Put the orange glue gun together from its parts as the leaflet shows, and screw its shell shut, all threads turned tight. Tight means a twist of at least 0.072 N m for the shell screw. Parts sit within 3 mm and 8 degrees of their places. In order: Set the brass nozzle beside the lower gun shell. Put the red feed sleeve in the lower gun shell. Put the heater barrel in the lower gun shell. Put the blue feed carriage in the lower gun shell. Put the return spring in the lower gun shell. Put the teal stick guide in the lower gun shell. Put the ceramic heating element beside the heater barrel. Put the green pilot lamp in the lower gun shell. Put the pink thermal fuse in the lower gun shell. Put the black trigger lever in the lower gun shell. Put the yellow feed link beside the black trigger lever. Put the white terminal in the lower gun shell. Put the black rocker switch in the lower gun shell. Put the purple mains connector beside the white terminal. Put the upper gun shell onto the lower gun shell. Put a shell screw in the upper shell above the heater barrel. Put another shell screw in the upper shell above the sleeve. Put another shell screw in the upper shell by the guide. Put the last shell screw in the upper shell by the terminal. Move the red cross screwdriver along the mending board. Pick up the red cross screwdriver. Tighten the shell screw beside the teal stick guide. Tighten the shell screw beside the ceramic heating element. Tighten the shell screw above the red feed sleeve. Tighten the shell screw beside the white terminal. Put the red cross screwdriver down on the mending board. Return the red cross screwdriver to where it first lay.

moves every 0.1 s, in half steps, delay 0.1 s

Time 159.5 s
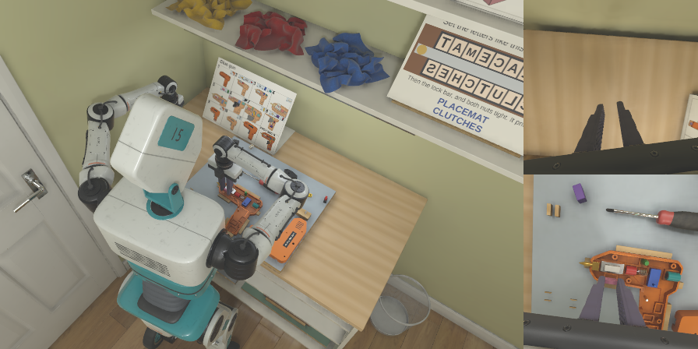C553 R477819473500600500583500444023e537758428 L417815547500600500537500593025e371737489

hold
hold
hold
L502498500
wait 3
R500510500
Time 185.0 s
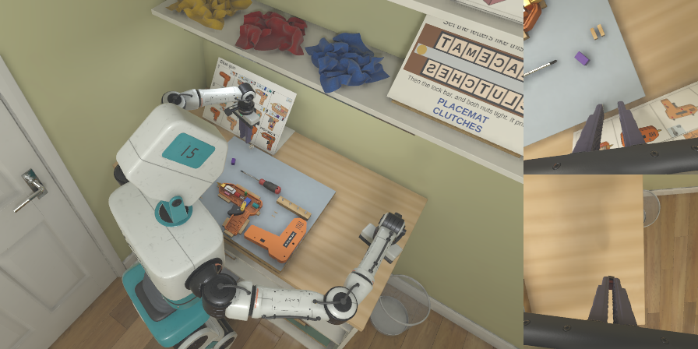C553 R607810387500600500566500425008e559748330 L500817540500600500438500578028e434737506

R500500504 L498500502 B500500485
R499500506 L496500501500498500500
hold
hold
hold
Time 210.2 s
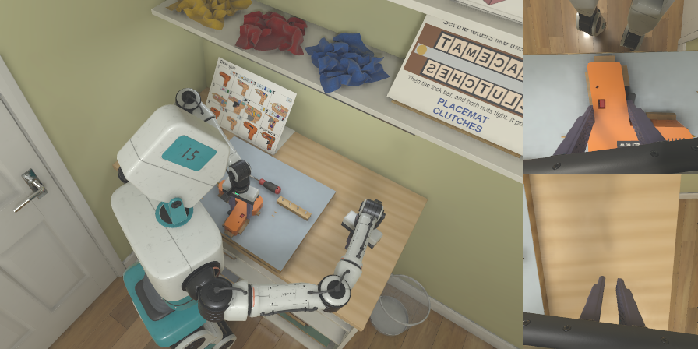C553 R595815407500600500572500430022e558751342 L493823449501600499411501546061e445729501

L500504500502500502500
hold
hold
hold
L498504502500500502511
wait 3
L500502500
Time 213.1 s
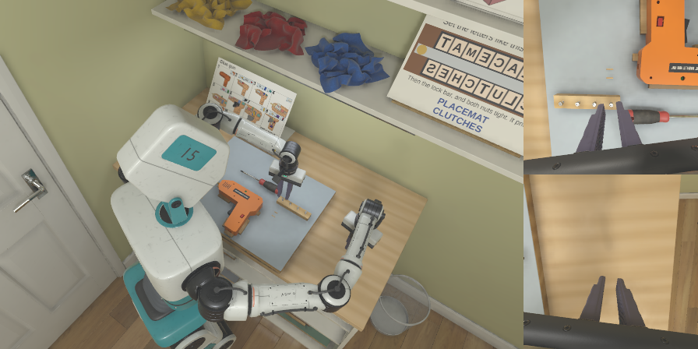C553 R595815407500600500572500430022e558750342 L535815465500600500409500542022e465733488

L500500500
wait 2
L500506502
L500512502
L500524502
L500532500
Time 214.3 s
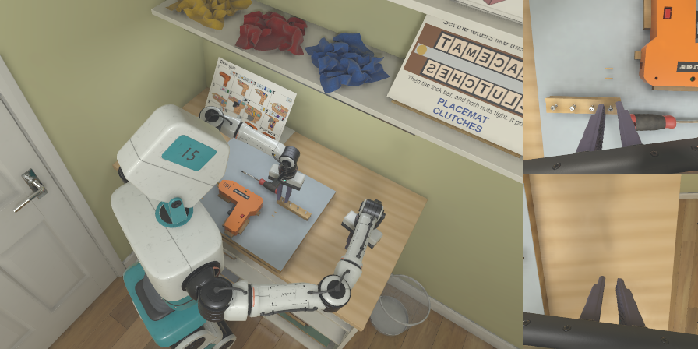C553 R595815407500600500572500430022e558750342 L535822465500600500409500542022e466736488

hold
hold
hold
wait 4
L500492500
L500480500
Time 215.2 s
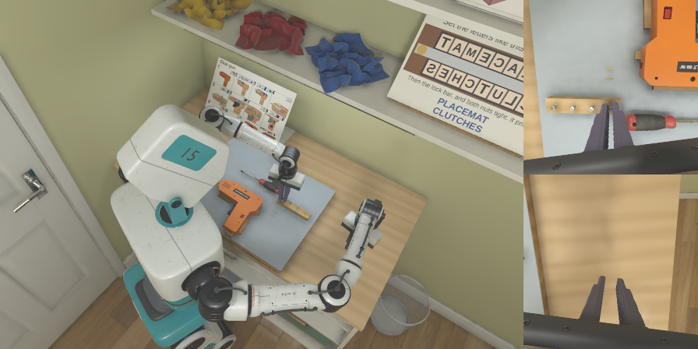C553 R595815407500600500572500430022e558750342 L535822465500600500409500541008e466736488

L500460500
L498448500e494466499
L492454501
L479470507
L452486516
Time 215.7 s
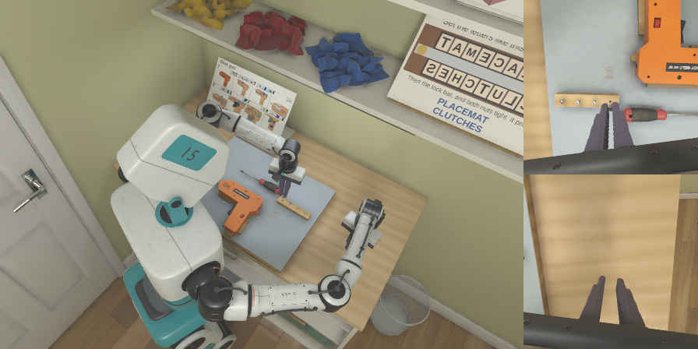C553 R595815407500600500572500430022e558750342 L533812466500600500409500542008e463729489

L426496525
L405500531
L395500533
L391500535
L391500535
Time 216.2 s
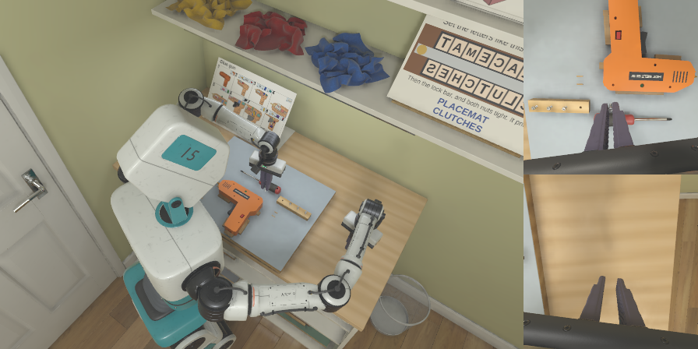C553 R595815407500600500572500430022e557750342 L511810473501600500409500541008e440726503

L393502535
L401502532
L427502523
L452502516
L475508509
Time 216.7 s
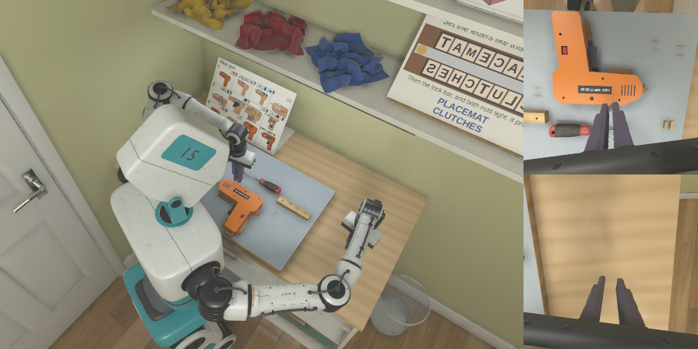C553 R595815407500600500572500430022e557750342 L487811481501600500409501541008e417728509

L492512503e498500500
L498510500e504496499
hold
hold
hold
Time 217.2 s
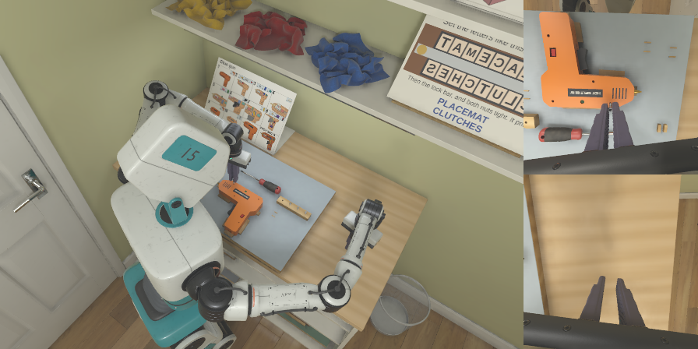C553 R595815407500600500572500430022e558751342 L484812482500600500409500542008e417728509

L502502502
L502504502
L500512500
L500518500
L500520500
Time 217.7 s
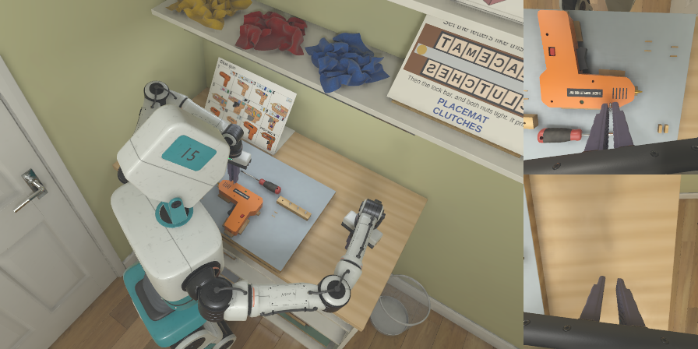C553 R595815407500600500572500430022e558751342 L484815482500600500409500542008e417729509

L500516500
L500512500
L500512500
L500512500
L500510500
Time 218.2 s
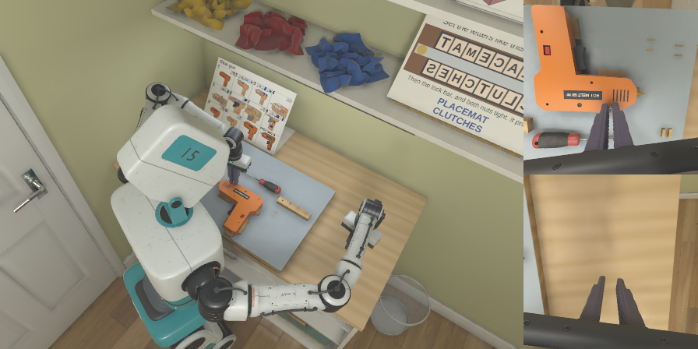C553 R595815407500600500572500430022e558751342 L485819482500600500409500541008e418730510

L500508500
L500506500
hold
hold
L500502500500500500509
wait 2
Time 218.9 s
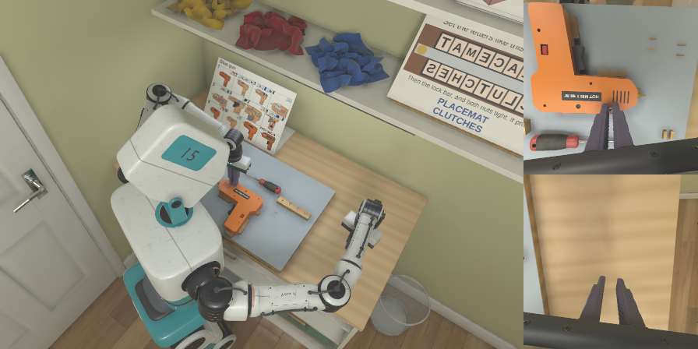C553 R595815407500600500572500430022e558751342 L485820482500600500409500541008e418731510

hold
hold
hold
L500496500
L500486500
L504478499
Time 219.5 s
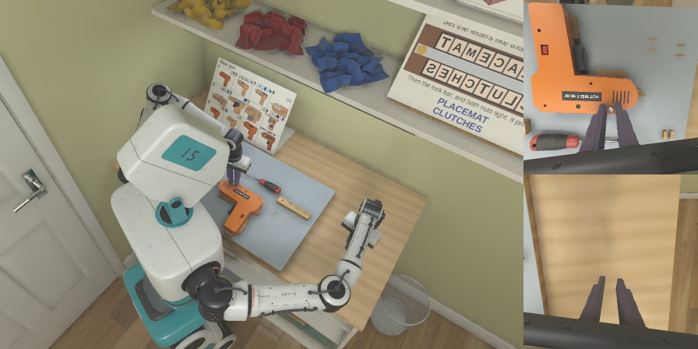C553 R595815407500600500572500430022e558751342 L485819482500600500409500541017e418731510

L513478496
L534486488500500500505
L561494477
L585500468e591490479
L601500462
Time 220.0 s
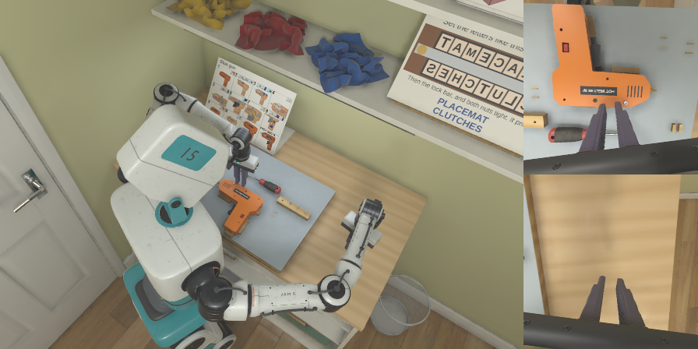C553 R595815407500600500572500430022e558751342 L497815477499600500409499541022e431728507

L610500461
L610500459
L610500459
L610500459
L604500461
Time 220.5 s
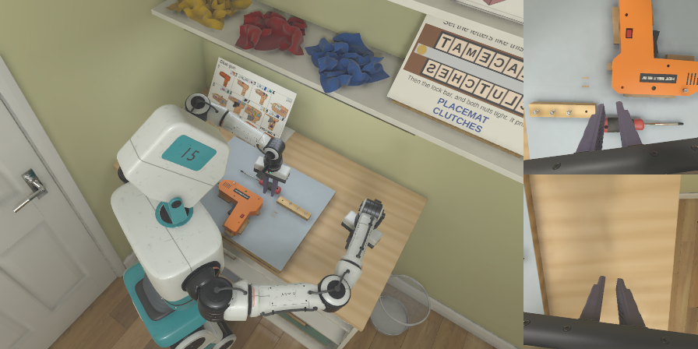C553 R595815407500600500572500430022e558750342 L526815466499600500409499541022e459731493

L593500465
L571500477
L542500487
L519500496
hold
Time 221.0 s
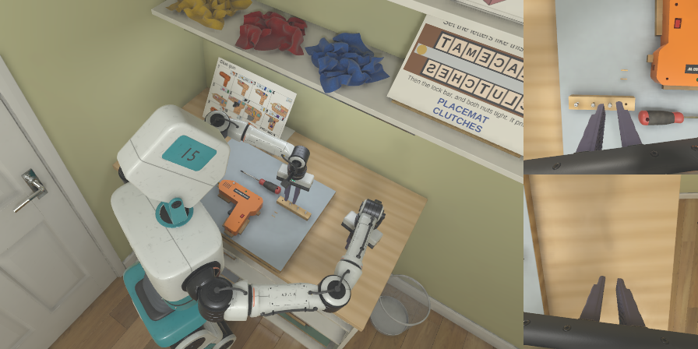C553 R595815407500600500572500430022e558751342 L542815460499600500409499541022e472735481

hold
hold
L500504502
L500512502
L498524502
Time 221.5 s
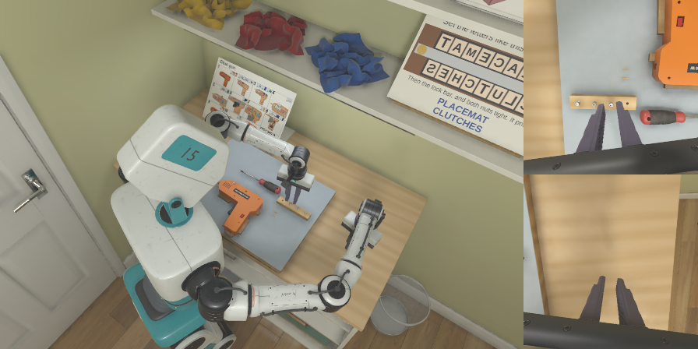C553 R595815407500600500572500430022e558751342 L542816460500600500409500541022e472735481

L500532502
L500528500
L500516500500500498500
L500508500
hold
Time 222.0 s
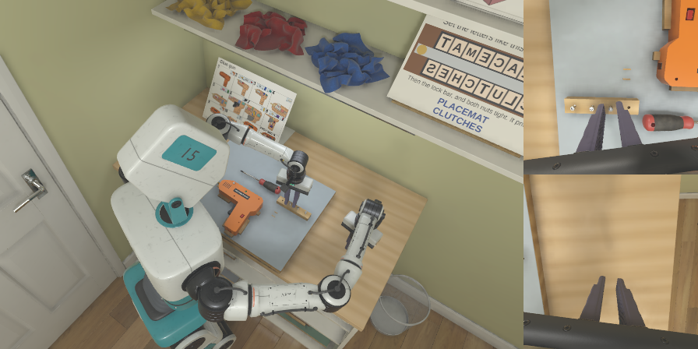C553 R595815407500600500572500430022e558751342 L542822460500600500409500541022e472738481

hold
L500500500500500500484
hold
hold
hold
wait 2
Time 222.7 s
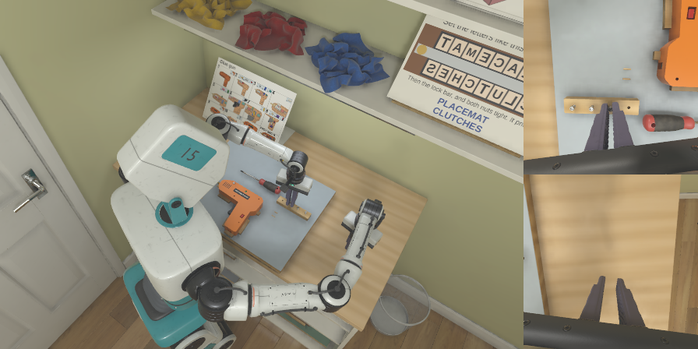C553 R595815407500600500572500430022e558751342 L542822460500600500409500541008e472738481

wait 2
L500490500
L500476500
L500458500
L498446500
L488454500
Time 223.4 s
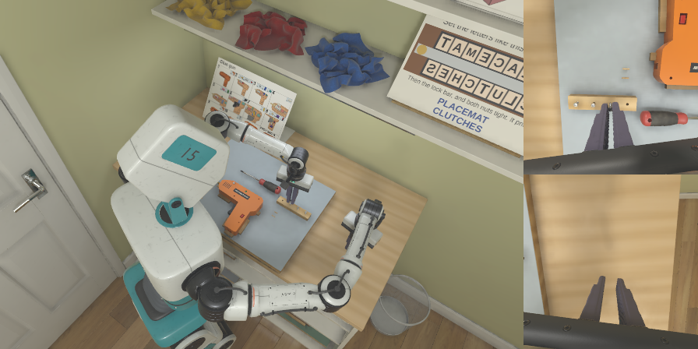C553 R595815407500600500572500430022e558751342 L542814461501600500409501541008e471734482

L471472502
L443488507e459476539
L414496509e437472555
L394500511e422476561
L383502514e414480558
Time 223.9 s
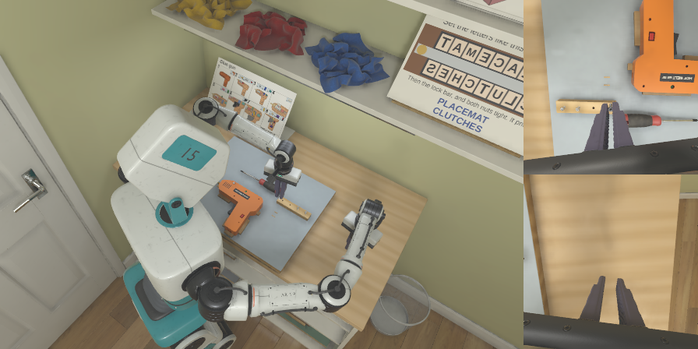C553 R595815407500600500572500430022e558751342 L524810462501600500409501541008e457727493

L381500513
L381500513
L386500512
L392502511
L416502510
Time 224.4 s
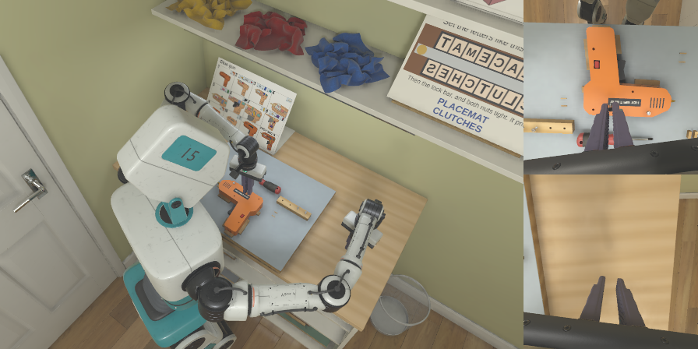C553 R595815407500600500572500430022e558751342 L493810466502600500409501541008e431725506

L443502507
L471508504
L490514501
L498510500
L500504500500500502500
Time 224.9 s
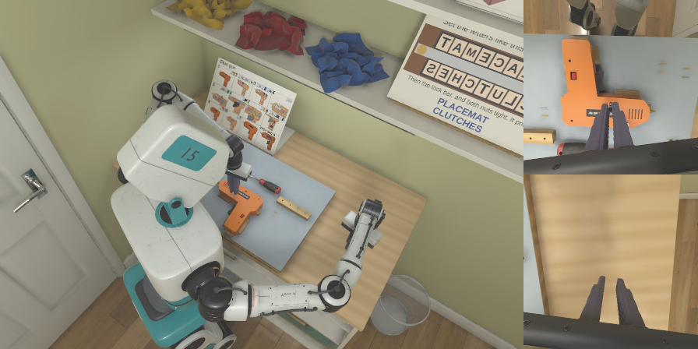C553 R595815407500600500572500430022e558751342 L486812467501600500409501541008e425726508

L500500500
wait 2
L502502500
L502506500
L500512500
L500518500
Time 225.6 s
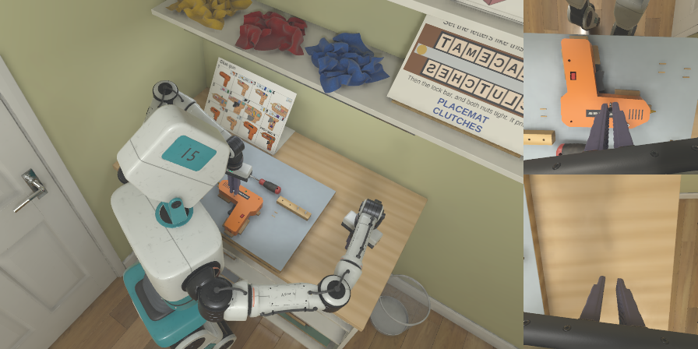C553 R595815407500600500572500430022e558751342 L486813467500600500409500541008e426727508

L500520500
L500516502
L500512502
L500512500
L500510500
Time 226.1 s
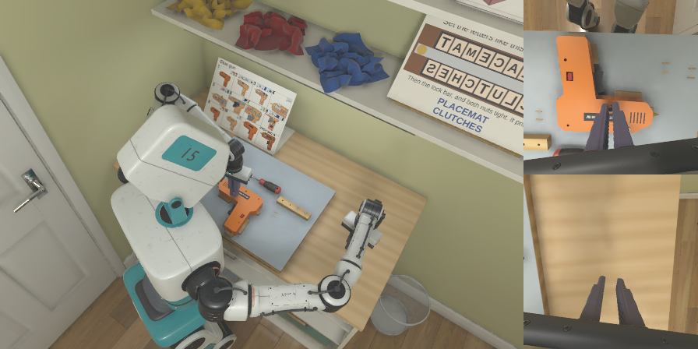C553 R595815407500600500572500430022e558751342 L486818467500600500409500541008e427729508

L500510500
L500510500
L500508500
L500504500
hold
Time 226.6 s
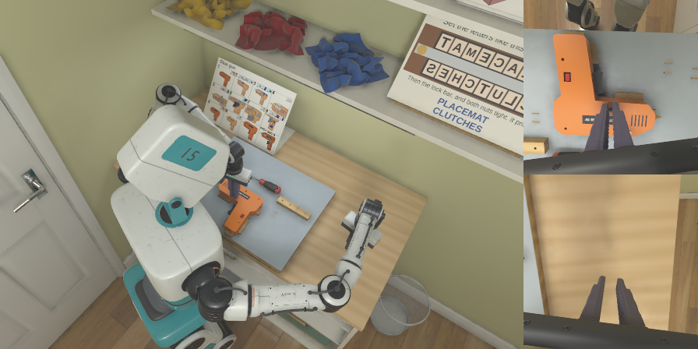C553 R595815407500600500572500430022e558751342 L486820467500600500409500541008e427730508

hold
L500502500500500500509
hold
hold
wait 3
L500496500
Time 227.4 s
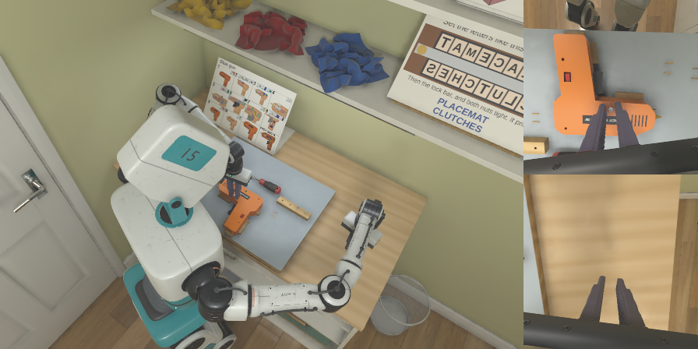C553 R595815407500600500572500430022e558751342 L486820467500600500409500541017e427730508

L500486500e498486498
L506478499
L515478496
L537486495500500500505
L568494488
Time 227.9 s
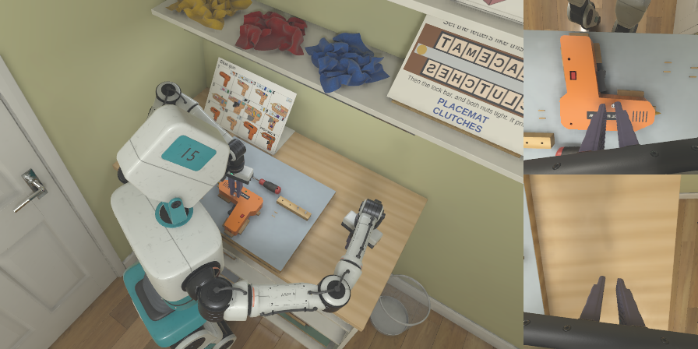C553 R595815407500600500572500430022e558751342 L490815466500600500409500541017e430727507

L595500484
L611500480
L620500479
L620500479
L620500479
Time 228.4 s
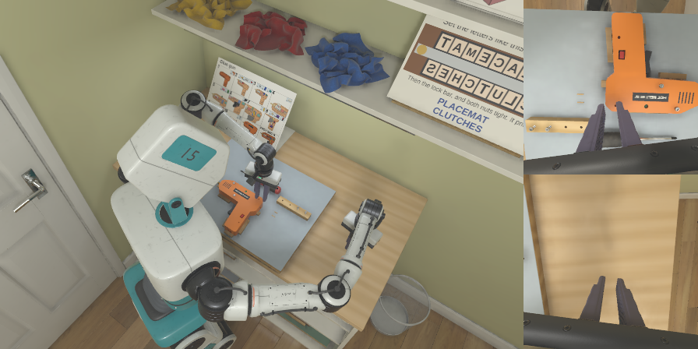C553 R595815407500600500572500430022e558751342 L519815461499600500409499541022e455729495

L622500479
L616500478
L603500483
L580500488
L547500494
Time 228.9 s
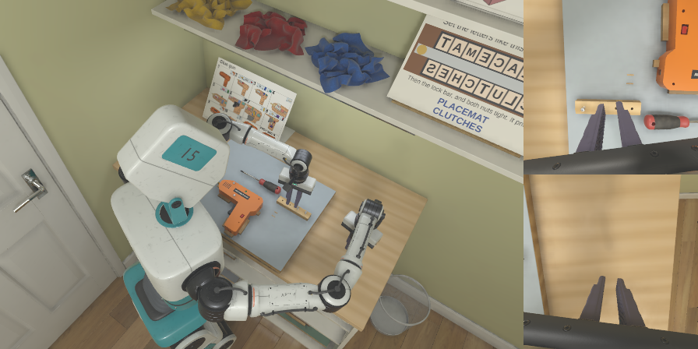C553 R595815407500600500572500430022e558751342 L547815455499600499409499541022e476736475

L522500499
hold
hold
hold
hold
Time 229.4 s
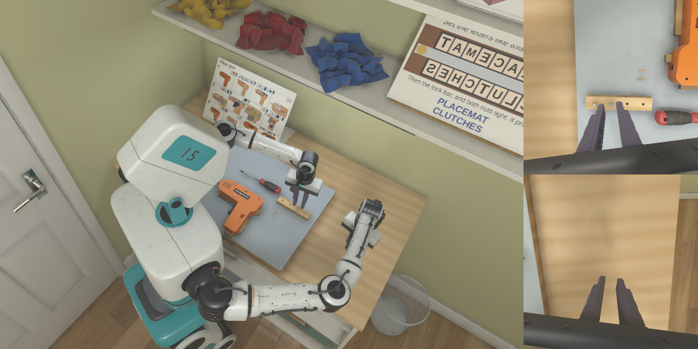C553 R595815407500600500572500430022e558751342 L550815455500600500409500541022e477737473

hold
L502500502
hold
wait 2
L500506500
L498512500
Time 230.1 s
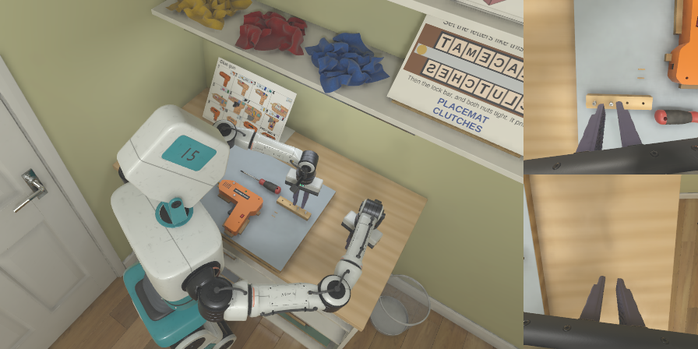C553 R595815407500600500572500430022e558751342 L550816455500600500409500541022e478737473

L498524500
L500532500
L500528500
L500516500
hold
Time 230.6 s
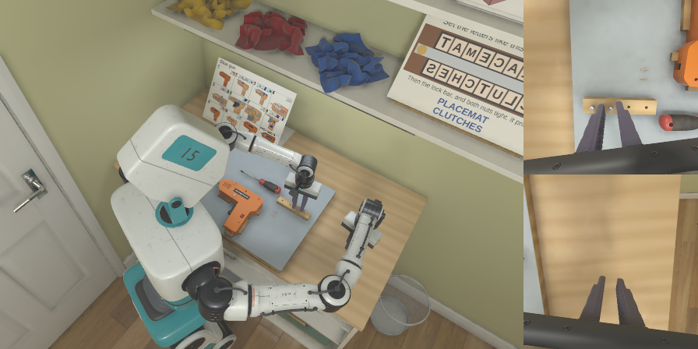C553 R595815407500600500572500430022e558751342 L550822455500600500409500541022e478741472

L500502500
L502500500500498500484
hold
L500500500
hold
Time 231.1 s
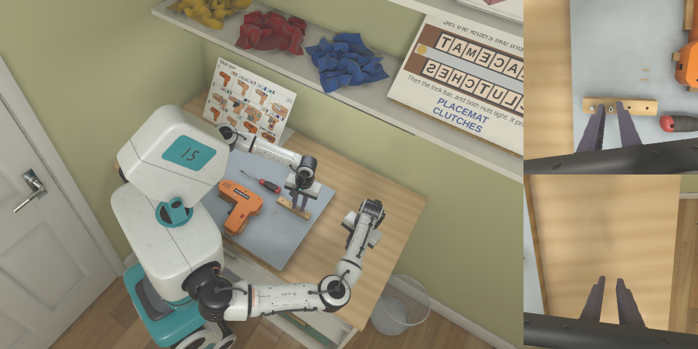C553 R595815407500600500572500430022e558751342 L550822455500600500409500541014e478741472

hold
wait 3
L500492500
L500480500
L500460500
L498446500
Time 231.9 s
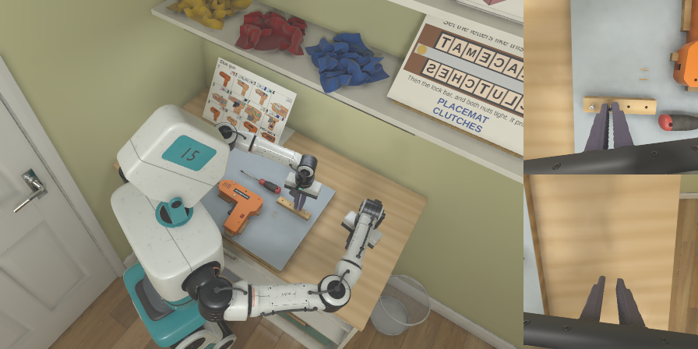C553 R595815407500600500572500430022e558751342 L550819455500600500409500541008e478738473

L492452501
L477472505
L450488512
L425496517e443470565
L403498520
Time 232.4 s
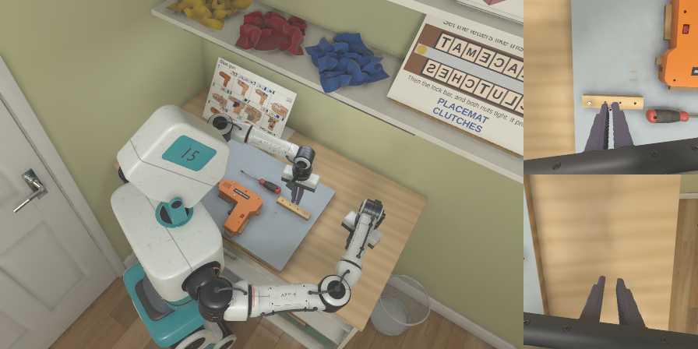C553 R595815407500600500572500430022e558751342 L542811457501600500409500541008e470731482

L393500521
L393500521
L399502522
L423502517
L448504510
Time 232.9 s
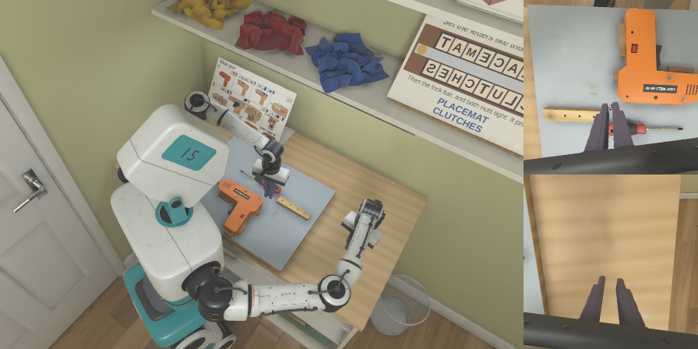C553 R595815407500600500572500430022e557750342 L515811463501600500409501541008e449726499

L475508505
L492512503
L498510502
L500504500
hold
